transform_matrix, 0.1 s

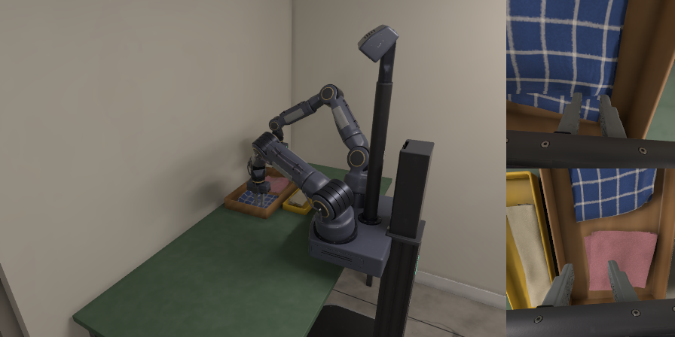R 538 -311 182, 0 0 -100, 100 1 0, 42. L 532 -101 48, 1 -4 -100, -100 -8 0, 22. Base. Camera -261 1239 922, 48 -78 -40, -86 -51 -4
right matrix: -0.010 1.000 0.003 0.538 1.000 0.010 0.001 -0.311 0.001 0.004 -1.000 0.182; gripper: 0.042
left matrix: 0.083 -0.996 0.006 0.532 -0.996 -0.084 -0.038 -0.101 0.038 -0.003 -0.999 0.048; gripper: 0.022
base: 0.000 0.000 0.000

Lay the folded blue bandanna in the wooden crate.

right matrix: -0.010 1.000 0.004 0.538 1.000 0.010 0.001 -0.310 0.001 0.004 -1.000 0.182
left matrix: 0.070 -0.998 0.001 0.525 -0.996 -0.070 -0.045 -0.090 0.045 0.002 -0.999 0.088; gripper: 0.029
